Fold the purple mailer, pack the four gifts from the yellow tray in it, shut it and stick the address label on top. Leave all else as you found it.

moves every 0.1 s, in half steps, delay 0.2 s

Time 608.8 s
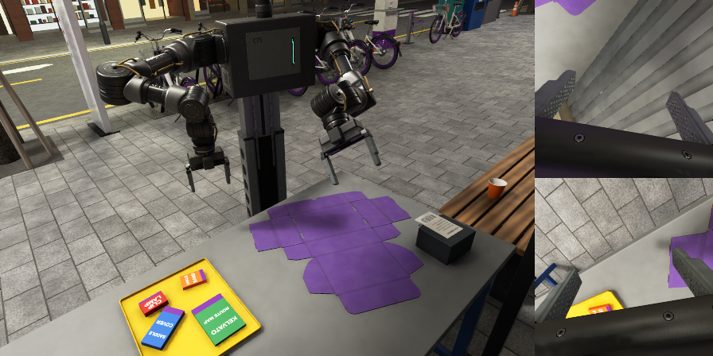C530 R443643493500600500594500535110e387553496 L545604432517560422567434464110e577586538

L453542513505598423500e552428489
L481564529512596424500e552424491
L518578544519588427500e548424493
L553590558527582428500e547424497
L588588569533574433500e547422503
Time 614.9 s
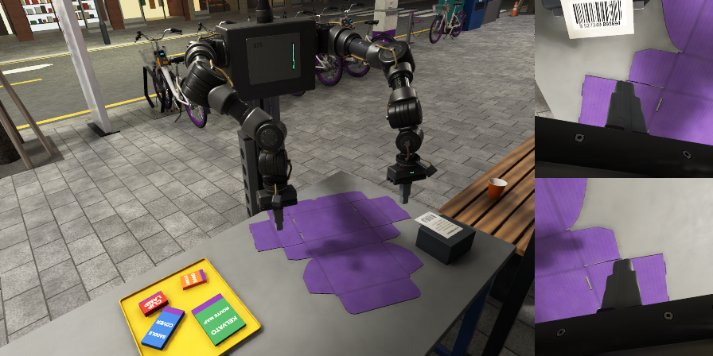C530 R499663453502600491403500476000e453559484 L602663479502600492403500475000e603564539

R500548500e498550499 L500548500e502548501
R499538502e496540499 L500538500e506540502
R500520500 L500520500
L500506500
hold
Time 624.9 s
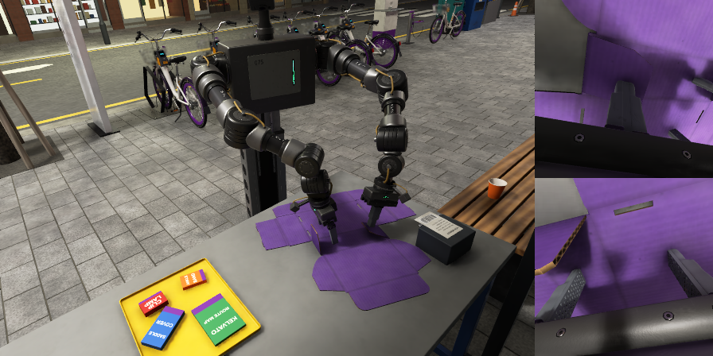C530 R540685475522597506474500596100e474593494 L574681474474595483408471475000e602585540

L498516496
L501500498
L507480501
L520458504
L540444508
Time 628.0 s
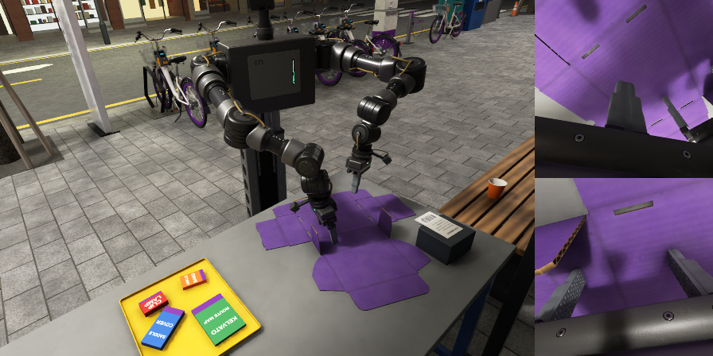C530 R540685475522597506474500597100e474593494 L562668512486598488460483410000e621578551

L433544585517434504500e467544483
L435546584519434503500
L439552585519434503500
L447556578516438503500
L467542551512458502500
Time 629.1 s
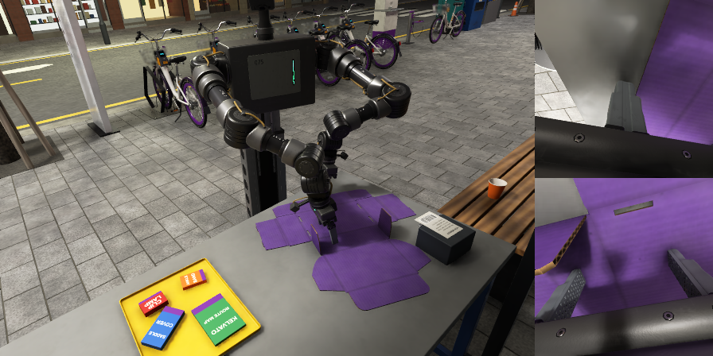C530 R540685475522597506474500597100e474593494 L544682538488599496526499403000e610596548

L504522493
L503518490
L506510484
L509506474
L509504474
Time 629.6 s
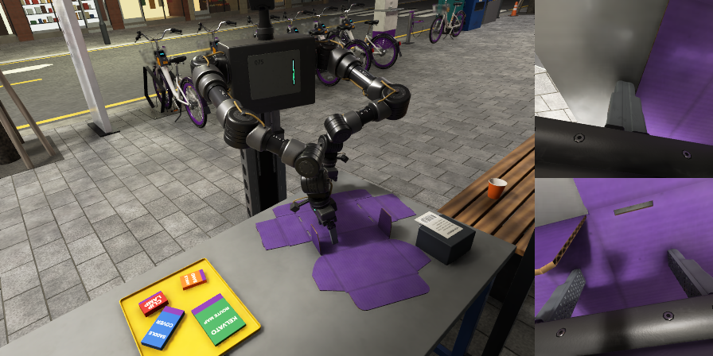C530 R540685475522597506474500597100e474593494 L544685537488599497526500403000e610598549

L505500481
R500520503 L504494483
L503486484
L500478484494498500500
L503472481490498502500
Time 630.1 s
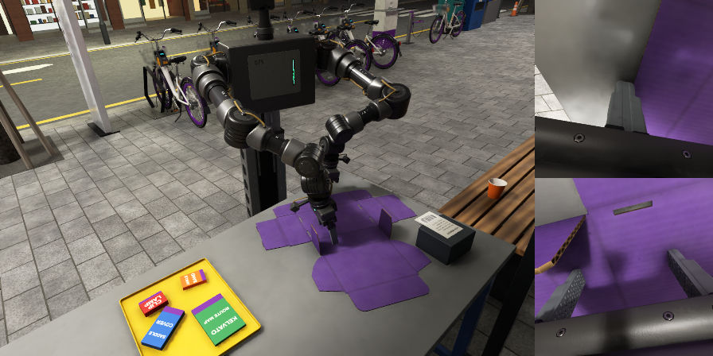C530 R540684475522597506474500597100e474593494 L546685535488599498525501403000e610597549

L502466476486498504500
L505460470483498504500
L507458461482496506500
L509458452479496506500
L512462442482498506500
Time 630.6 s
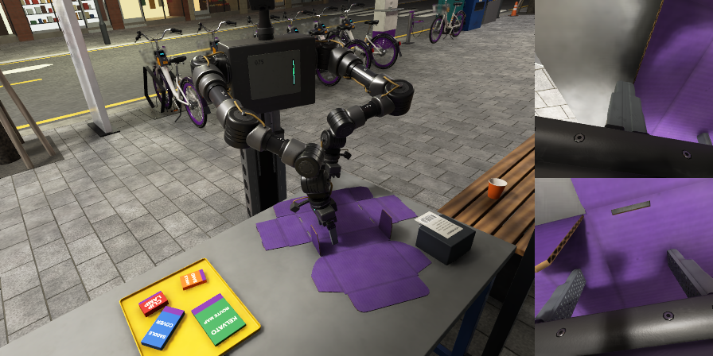C530 R540684475522597506474500597099e474593494 L546677532486599490527494404000e613593549

L516470435486498504500e513472503
L519482425
L520498420
L520520423
L521526431
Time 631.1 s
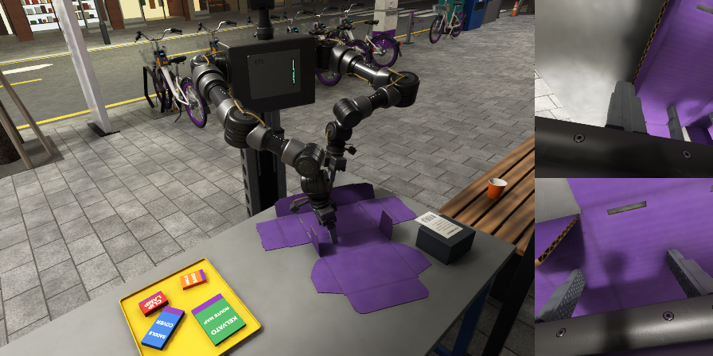C530 R540684475522597506474500597099e474593494 L549670519484597482528487405000e616587550

L518534445
L517540452
L513548463
L509544474
L504514495
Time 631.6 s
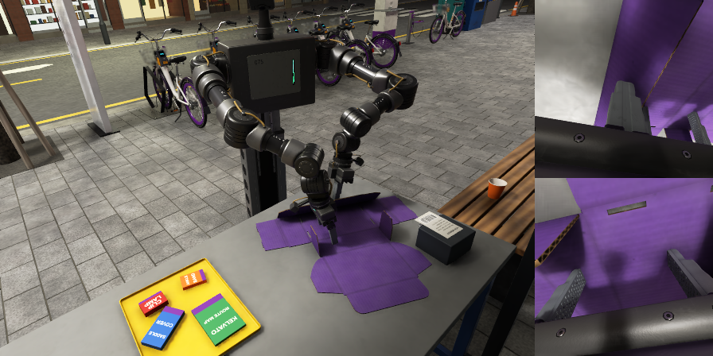C530 R540685475522597506474500597099e474593494 L552676507483597481529486405000e614590549

L497486519
L490468546
L481462573e516478506
L475480589e512492507
L479500593e509506511
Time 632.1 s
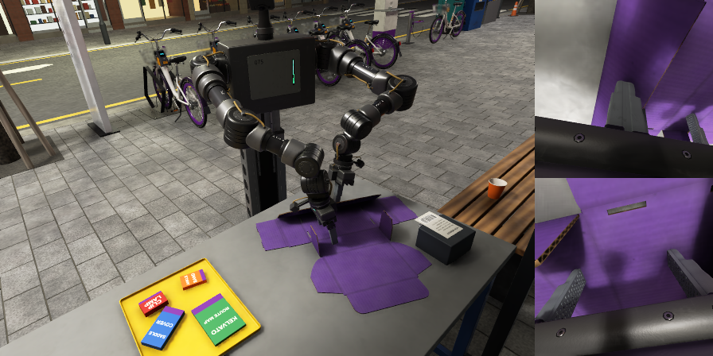C530 R540685475522597506474500597099e474593494 L551673511484597481529486405000e616589550

L514514580501500498500
L555516562503500497500
L581516550504500495500
L586518544504500495500
L587524537502500494500
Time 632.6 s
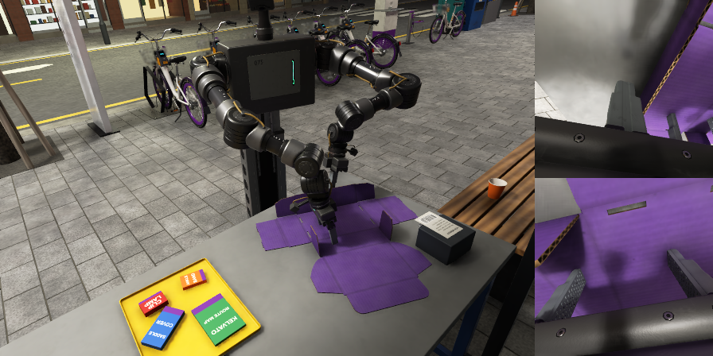C530 R540685475522597506474500597099e474593494 L557674530486597481529486405000e624590558

L588532529
L587538524501500496500
L584538518501500496500e540502565
L556526511
L524512502501500498500
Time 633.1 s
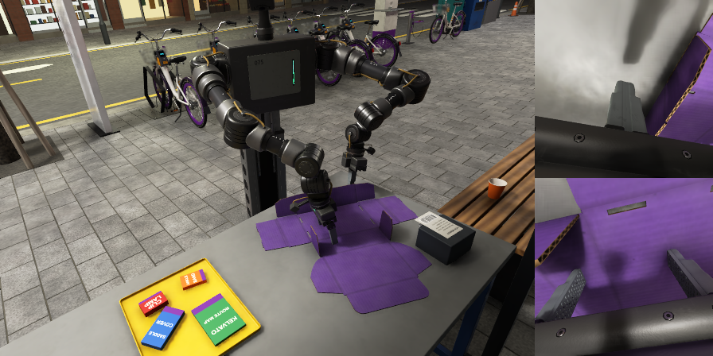C530 R540685475522597506474500597099e474593494 L578681537490598482528486405000e637592575

L504504498
hold
hold
hold
hold
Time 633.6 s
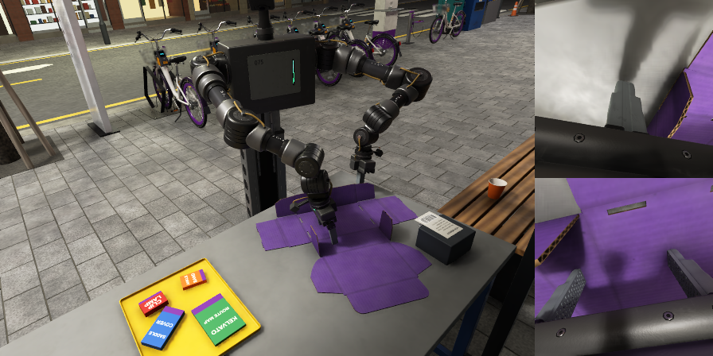C530 R540685475522597506474500597099e474593494 L581682538490598483528486405000e638591576

L501500498
L501498498
hold
hold
hold
L510502469502502501500
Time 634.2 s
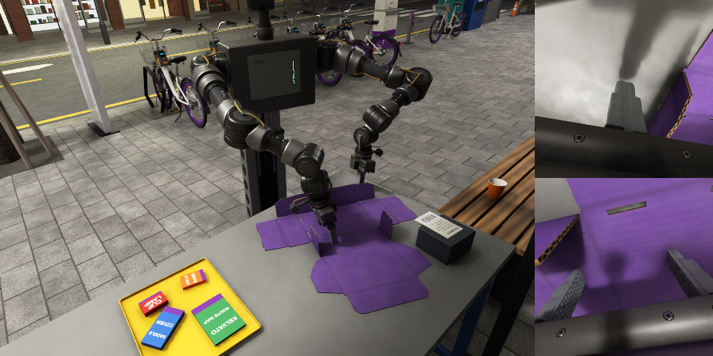C530 R540685475522597506474500597099e474593494 L581682538490598483528486405000e638591577

L521502441502504501500
L527502421502504501500
L526500423502504501500
L521492429503504505500
L514486434508504509500
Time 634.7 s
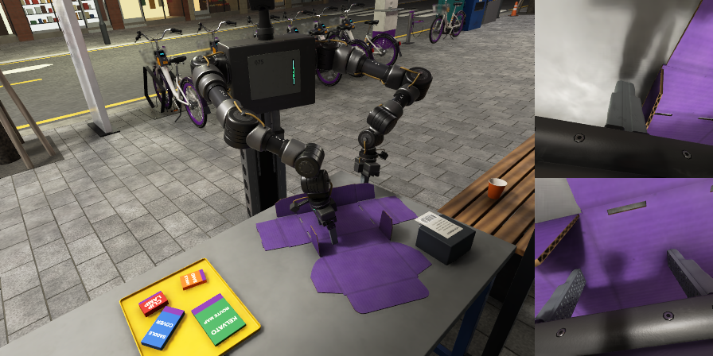C530 R540685475522597506474500597099e474593494 L584682528489598484526487404000e636590572

L500482432511502512500
L481482432511502512500
L462488442509502511500
L452496454508502509500
L448506472506502508500e464504462
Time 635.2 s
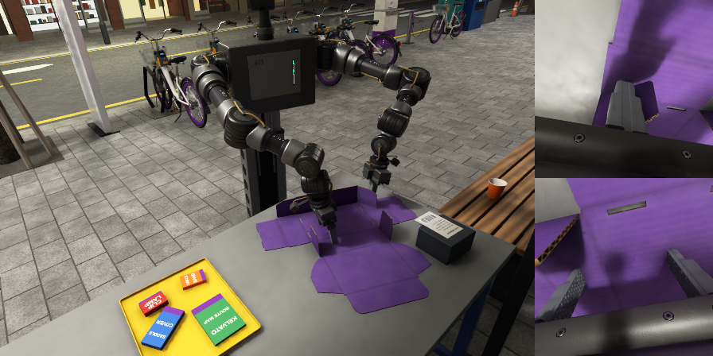C530 R540685475521597506474500597099e474593494 L584678512481598491524496403000e629587562

L448514485502500507500e472510474
L449520499
L450524510
L458524519
L466522521
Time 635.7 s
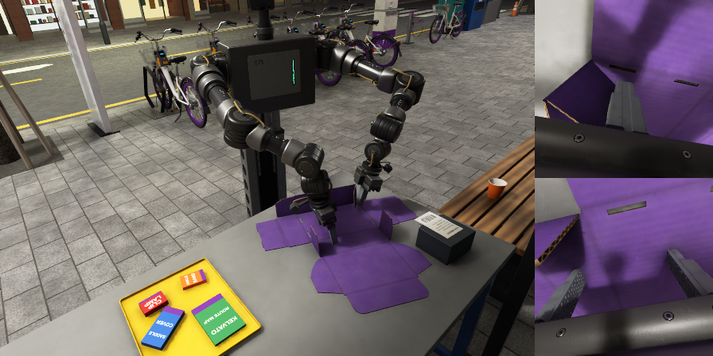C530 R540685475522597506474500597099e474593494 L571680508476597494523500403000e622590556

L481516516
L496510505
L523506485
L546504471
L563500475501500498500
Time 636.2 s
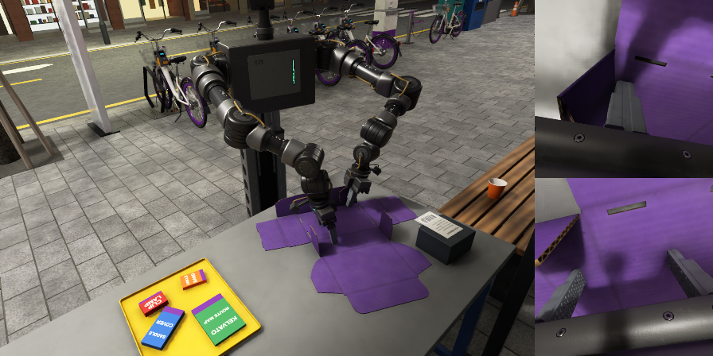C530 R540685475522597506474500597099e474593494 L566684511476597494523500403000e621593556

L567494489500500497500
L565484510498500493500
R500516503 L559470521496498492500
R500500503 L543440523495498493500
R498476506500500500460 L527412518495498496500e539440528
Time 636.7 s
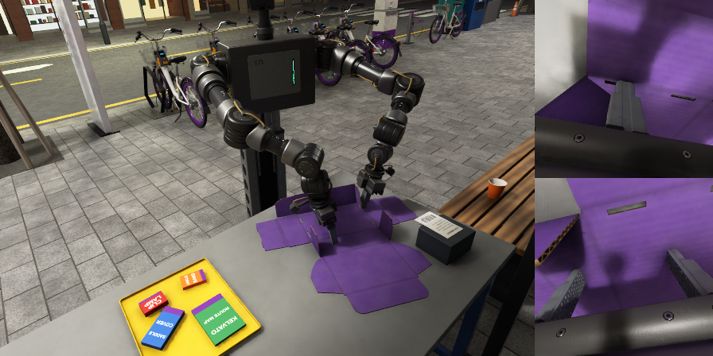C530 R540685475522597506474500597099e474593494 L581681510480598493524498403000e627589560

R490438515497500500460 L512392510497500497500e530428517
R474406528496500499460 L497394503e514430502
R453402544494500500500 L461428481
R435418558496502502460e419456466 L430472456503502500540
R423438566496502502460e424464472 L410502440503502503540
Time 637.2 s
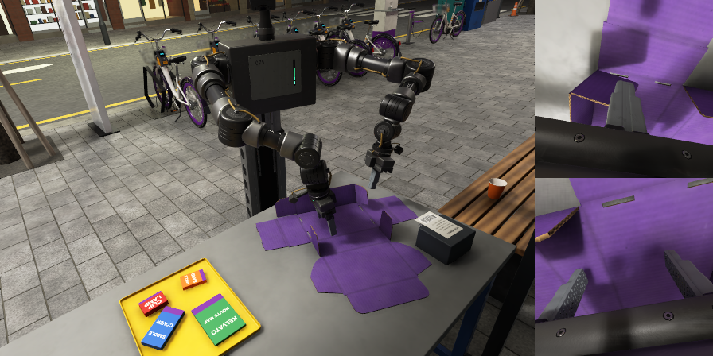C530 R537672479522598504475502597079e464586488 L584660512482598490525495403000e632575563

R417452571496502502460e428454476 L408510435503500503540
R417464579495502503460e440448481 L409518444503500503540
R418472588495502503468e456450487 L409528452502500501540
R420482598e474458494 L414548462500500503540
R423494600497500503500e490464497 L424568470500500503540
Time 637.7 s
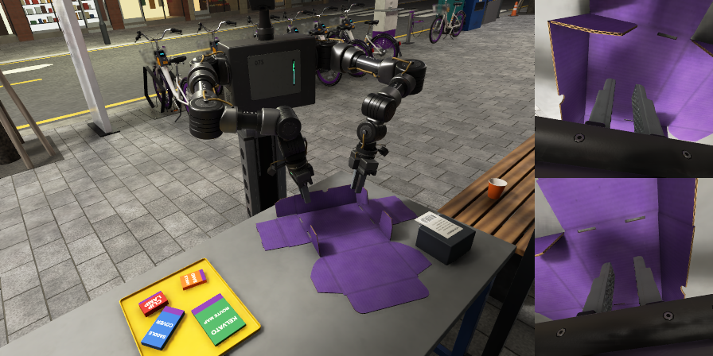C530 R518658498520598497477507597003e448575483 L561662498480598493524498403044e614578546

R426508597496502505500e510486501 L440584478503500503540
R431524591495502503500e526498503 L458588485502500501528
R452558557495502503500 L477574493500500503500
R475590521495502503500 L493554499
R493612489496502505500 L500536500
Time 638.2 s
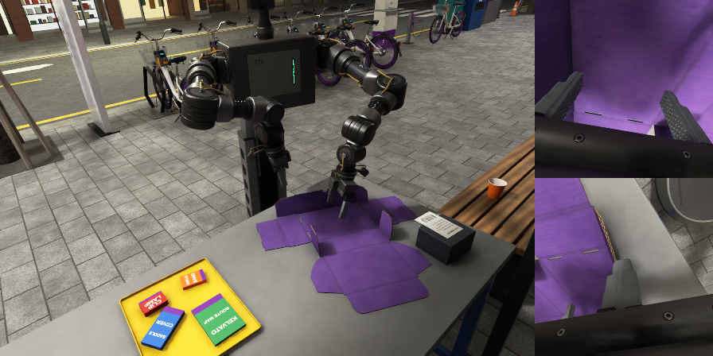C530 R502662519519598493478511597000e449573483 L547680493478598495523500403101e599590540

R502610473496502502500 L501526498
R502576476496500502500 L500520497
L500522500
R503506497
hold
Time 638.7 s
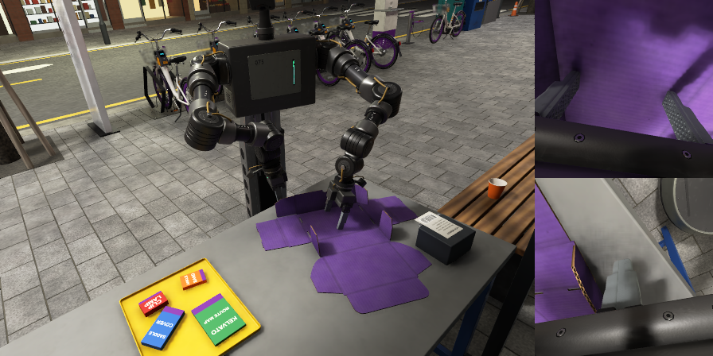C530 R501682516516598490479514597000e447590486 L547684493478597495524500403100e598593540

hold
hold
hold
hold
hold
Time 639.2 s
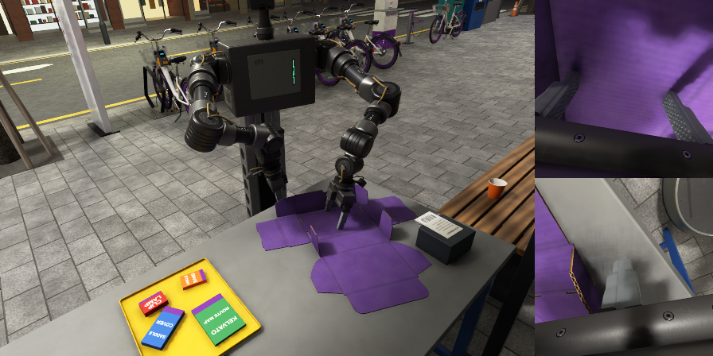C530 R501682516516598489479514597000e447590486 L547684493478597495524500403100e598593540

R504502493
hold
hold
hold
R512502452503500500500e480486493
R521500410504500498500e464478490
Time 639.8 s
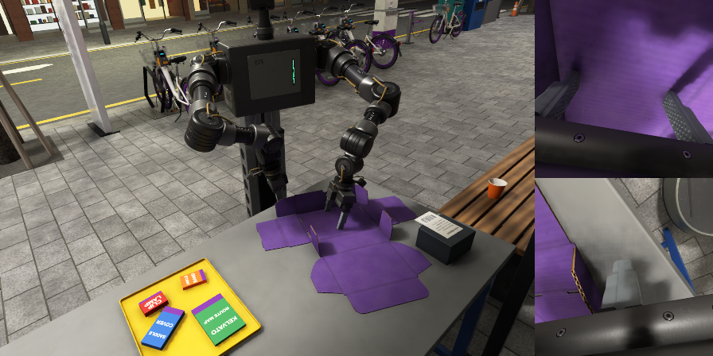C530 R502682516516598489479514597000e447590486 L547684493478597495524500403100e598593540

R523494399508498496500e459472489
R523486420512498495500
R536482439515498494500
R551482452515498494500
R561488468514498496500
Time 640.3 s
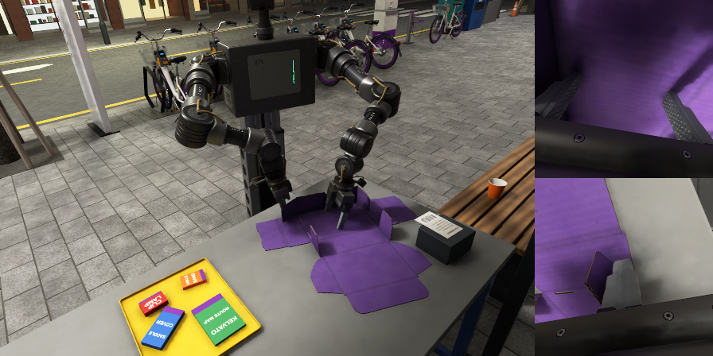C530 R507680497519598497478507597000e440585484 L547684493478597495524500403100e598593540

R564494483514498496500
R561504499510498495500
R555514512
R548520527
R540524534500500497500
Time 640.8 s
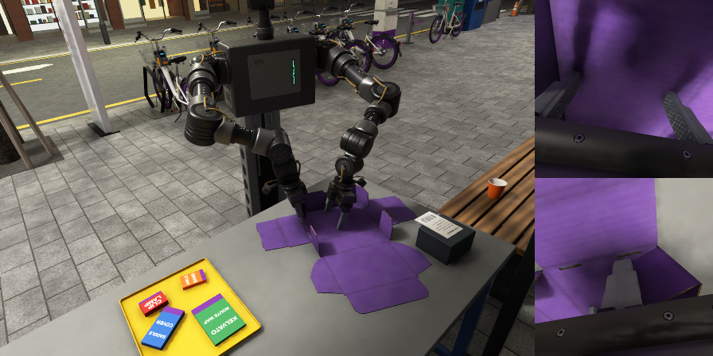C530 R522679495523597506476500597000e449586485 L547684493478597495524500403100e598593540

R529524537
R518524534
R509516523
R503510505
R489504475e491490495
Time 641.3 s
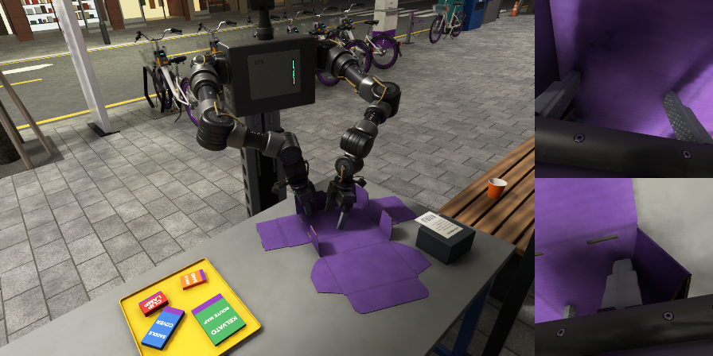C530 R527683502524597506476500597000e456591487 L547684493478597495524500403100e598593540

R476502451
R458500444500500503500
R448496456
R441486477496502505500
R441470489492502504500
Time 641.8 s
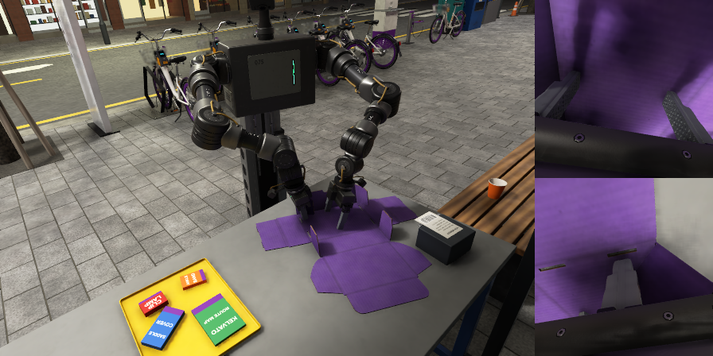C530 R520683494523597506476500597000e449589486 L547684493478597495524500403100e598593540

R453442500492502504500
R467414501495500503500e475434487
R486396501497500503500e489422488
R497394495497496503500e499418492
R509428468490476505500e514434496
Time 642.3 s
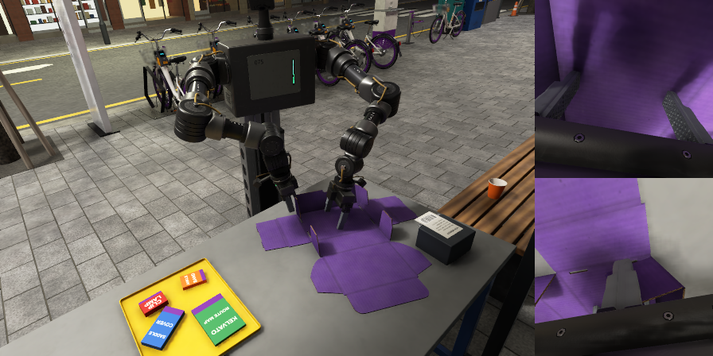C530 R510665494521598500477505597000e440577483 L547684493478597495524500403100e598593540

R518470439484454510500
R525498421478438513500
R526502417476436513500
R524502416474434512500
R523502417474434512500
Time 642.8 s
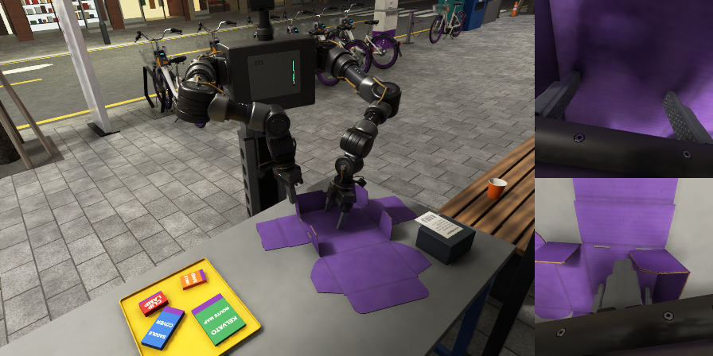C530 R514658480514599492440515578000e448566483 L547684493478597495524500403100e598593540

R524502418474434512500
R524502418474436512500e542478509
R524502418474436512500
R521502419474436512500
R523504417474434512500
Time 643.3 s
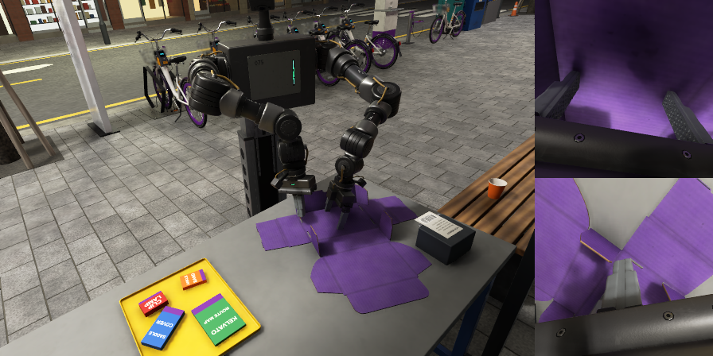C530 R518658463511597480409518537000e457561484 L547684493478597495524500403100e598593540

R526508417474434512500
R532520425475436511500e526524506
R537536434478444510500e525548508 Le499514504
R536570457486464507500e529578512
R534592479
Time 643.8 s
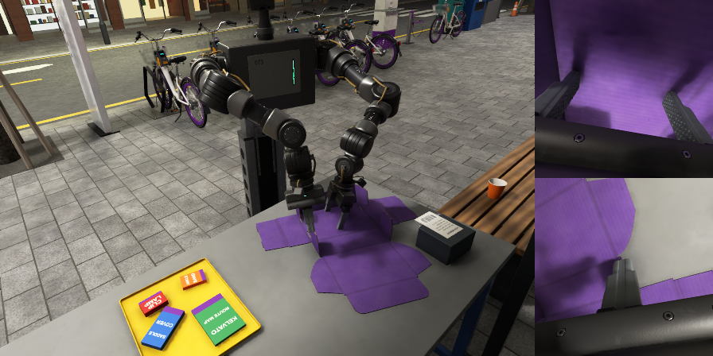C530 R524661445516593467402511484000e464565486 L547684493478597495524500403100e598593540

R521576497
R511536499
hold
hold
hold
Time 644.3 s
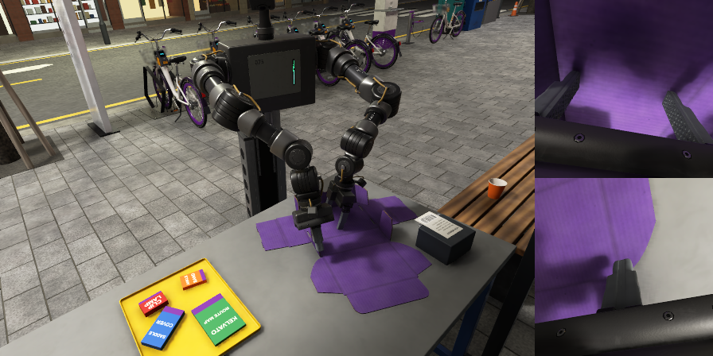C530 R529673442517592466403509476000e470577489 L547684493478597495524500403100e598593540

R501504498
R502504501
R496498515498500499500
R491490529
R490478536496500499500
R490470536496500499500
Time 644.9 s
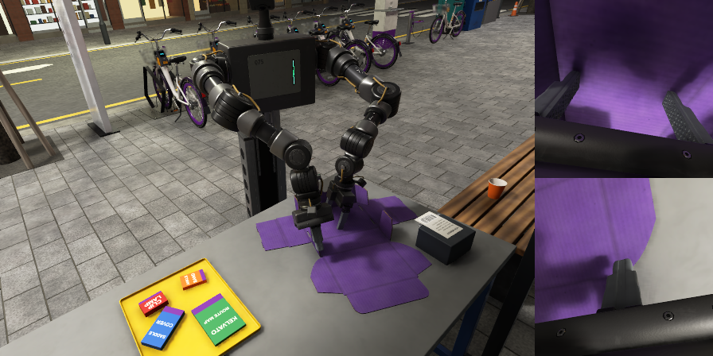C530 R528672445517592465403509476000e467575488 L547684493478597495524500403100e598593540

R488468545496500499500
R488470555496500499500
R486482566496500499500
R486492569496500502500
R488504571497500500500e501492498
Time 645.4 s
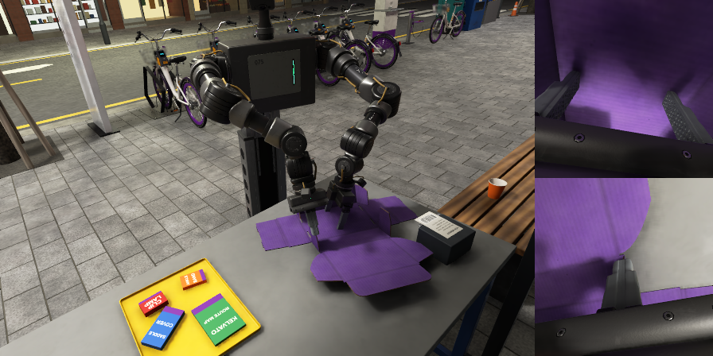C530 R525663455519589458403510477000e461568485 L547684493478597495524500403100e598593540

R489514566497500500500e509500502
R488524561497500500500
R489530553499500502500
R491532542499500502500
R494532532499500502500
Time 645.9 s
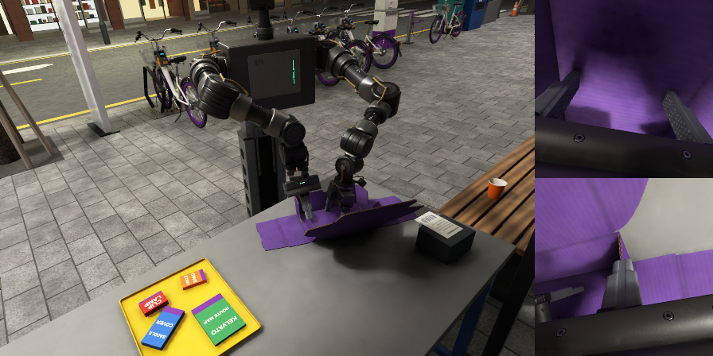C530 R523663471520586453403510476000e462567485 L547684493478597495524500403100e598593540

R496530520
R497526510 L499518502
R497520503 L499500502
L499474502500502500460
R498514493499502502500 L500436500498506499460
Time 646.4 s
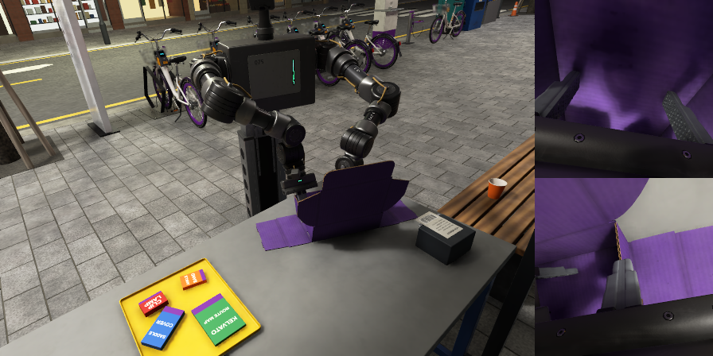C530 R522666477520586452403510476000e464570486 L547684493478597494524500403100e598593540

L501408498497512495460e516432490
L500412500492530488471
L500430500490548481500
L506442502488558477500
L514446502487560476500
